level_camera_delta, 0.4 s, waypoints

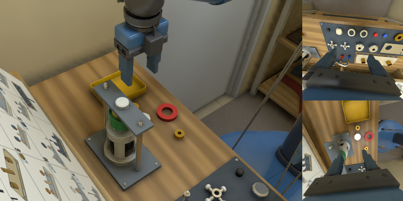R 7 486 530, 0 100 0, 78 0 62, 58. L 337 518 306, -23 96 -15, 54 0 -84, 94. Base. Camera 703, 5 73 68, 100 -6 0

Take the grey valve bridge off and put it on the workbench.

R469503439500500500500 L500500500 B500500500
